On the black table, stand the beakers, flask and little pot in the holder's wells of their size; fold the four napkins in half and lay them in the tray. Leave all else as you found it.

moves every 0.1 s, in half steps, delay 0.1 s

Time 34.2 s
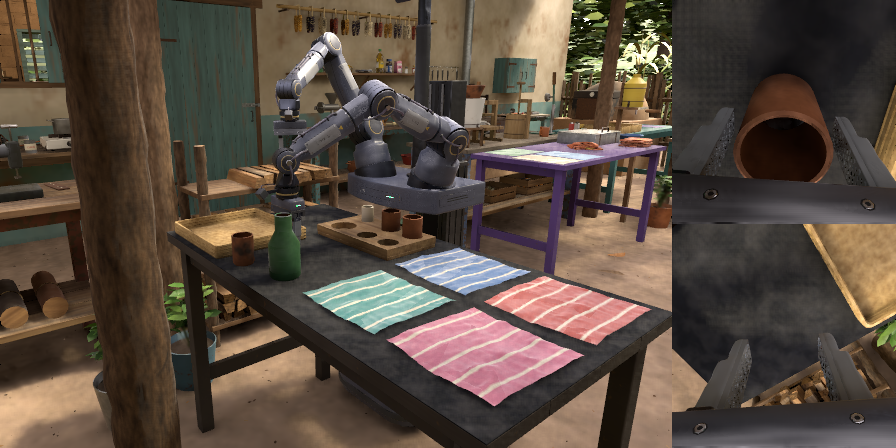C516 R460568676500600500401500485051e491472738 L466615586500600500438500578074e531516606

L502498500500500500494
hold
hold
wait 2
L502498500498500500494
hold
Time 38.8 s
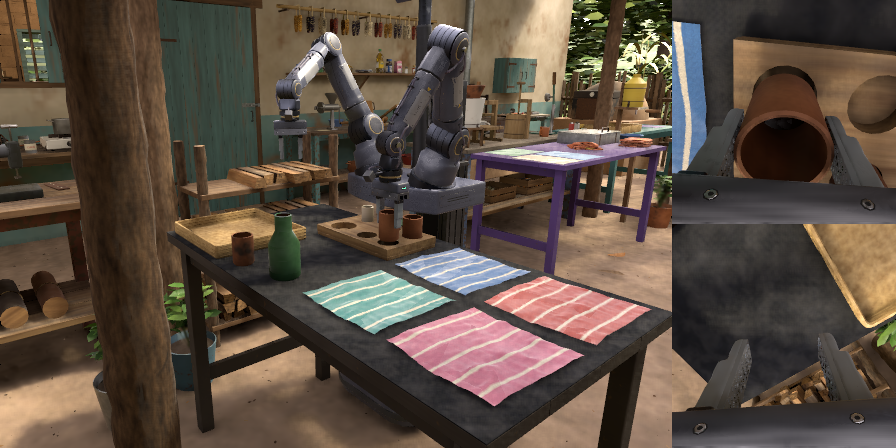C516 R460568676500600500401500485051e491473738 L539604591500600500438500578059e578480608

L500498502
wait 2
L500504500
L500508500
L500512500
L502514502
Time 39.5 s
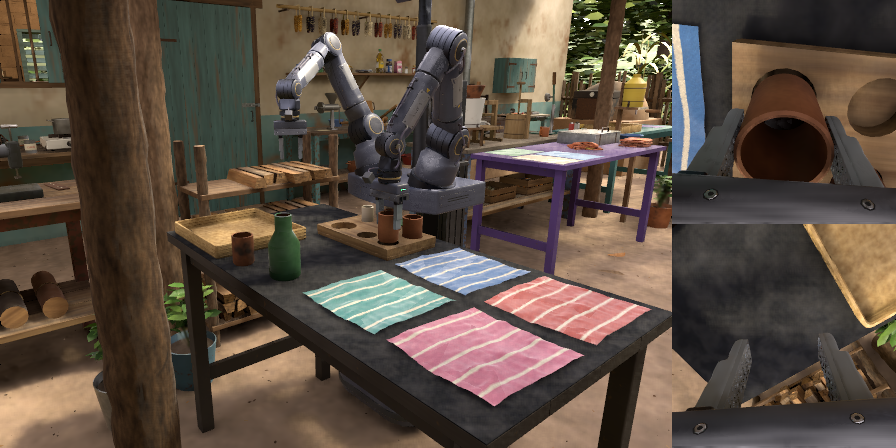C516 R460568676500600500401500485051e491473738 L538606590500600500438500578059e577481607

L502516502
L502516502
L502516502
L502514502
L500512500
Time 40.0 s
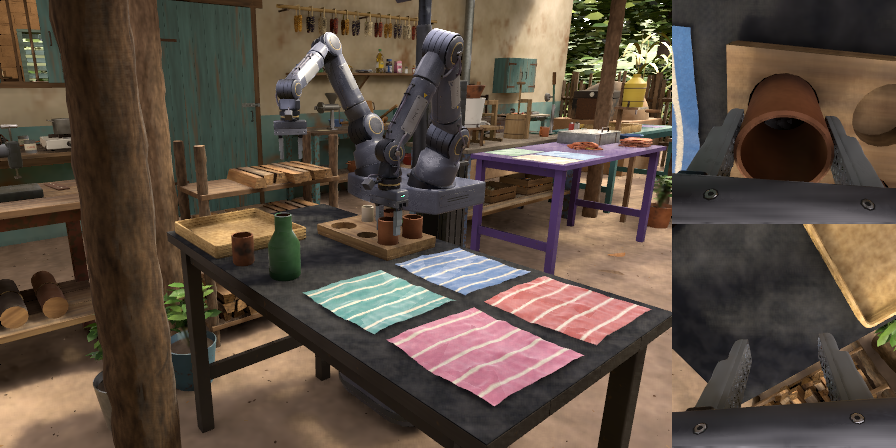C516 R460568676500600500401500485051e491473738 L538610591500600500438500578059e573483605

L500508500
hold
L502500502
hold
hold
L502500502500500500515
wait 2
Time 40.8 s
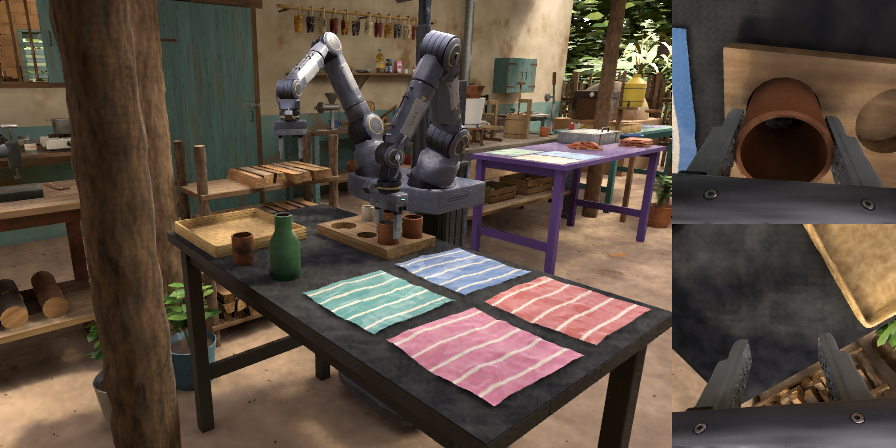C516 R460568676500600500401500485051e491473738 L538612591500600500438500578059e573484604

hold
hold
hold
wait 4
L502490500
L502476500
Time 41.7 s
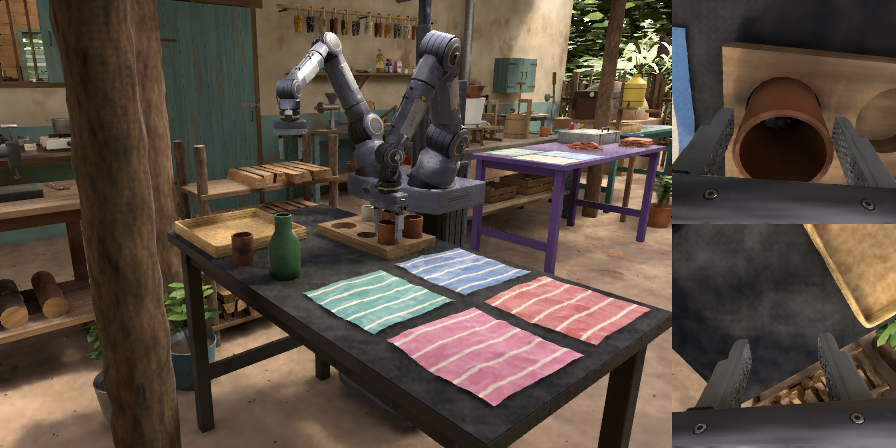C516 R460568676500600500401500485051e491473738 L538612591500600500438500578074e573484604

L502456500
L500440502
L485432501500500502500
L463436502497500503500
L438454501494500507503
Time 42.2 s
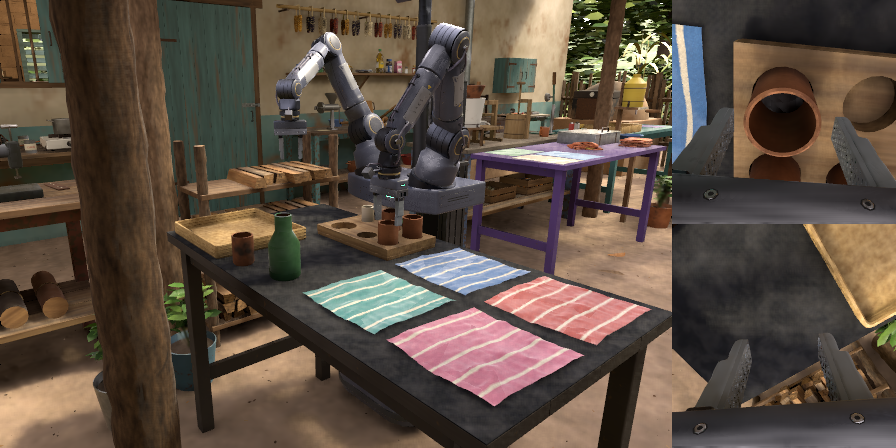C516 R460568676500600500401500485051e491473738 L536598590499600499438500578074e581477611

L420480501494500509500
L410494499492500510500
L408500500492500510500
L408498500492500510500
L410498501492500510500
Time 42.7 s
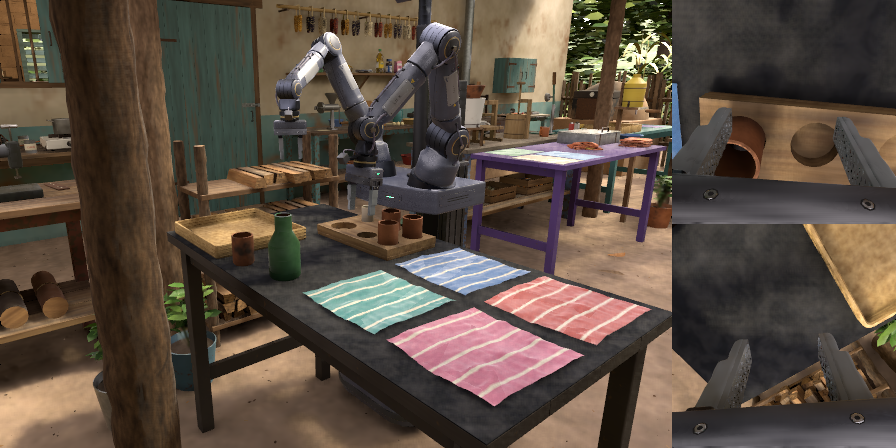C516 R460568676500600500401500485051e491473738 L513594590491599493438500578077e569480611

L408498500491500512503
L408498500491500512500
L408498498491500512500
L410498501492500510500
L408498500492500510503
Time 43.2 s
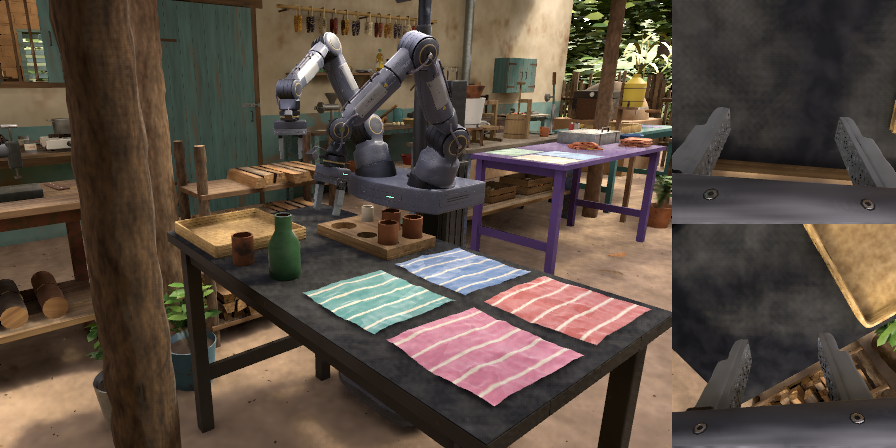C516 R460568676500600500401500485051e491472738 L488594590481597485438500578080e554485613

L410498499491500512500
L410498492491500512500
L412500483492500510500
L414502473494500509500
L418506463494500509500
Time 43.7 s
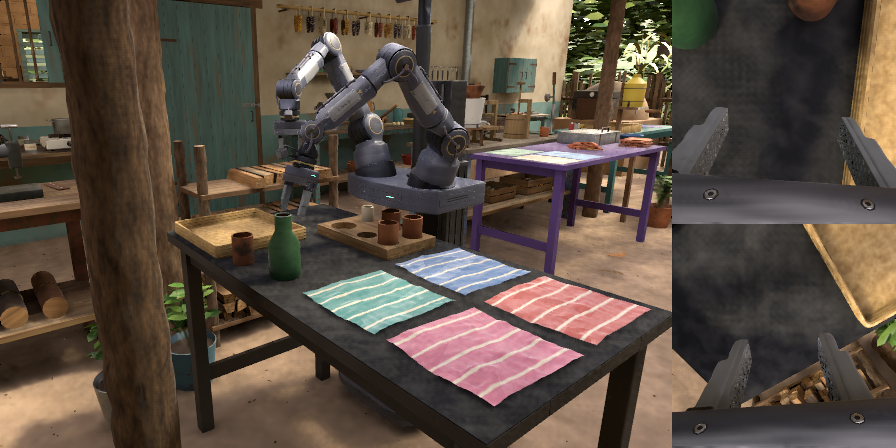C516 R460568676500600500401500485051e491472738 L464594587473594478438500578083e540495615

L422508456494500509500
L422512456494502509500
L433518461
L448528466497500503500
L465530474
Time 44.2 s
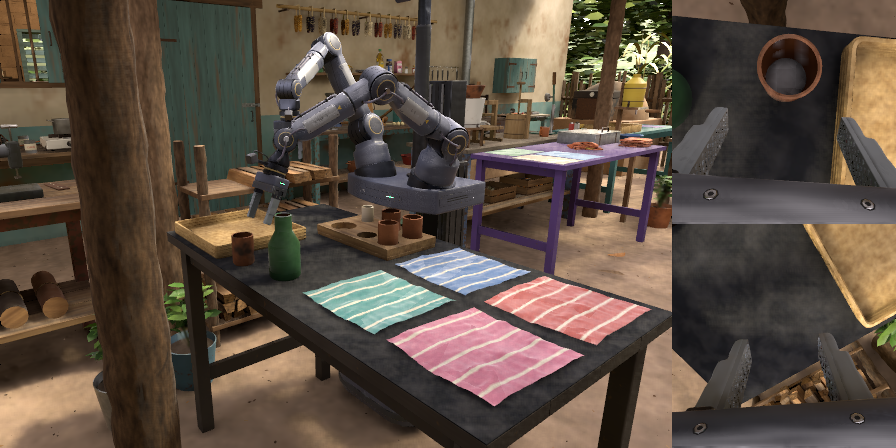C516 R460568676500600500401500485051e491472738 L443598576468591474438500578083e529512612

L480524481
L490514490
L497504495
hold
hold
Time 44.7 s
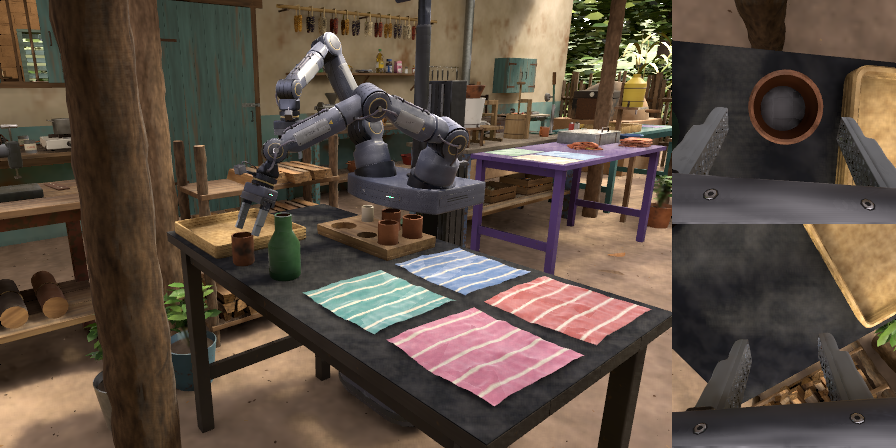C516 R460568676500600500401500485051e491472738 L439603572467591474438500578083e526518612

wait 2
L500506498
L495516497500500500495
L491526494
L490534492500500500494
L488534489
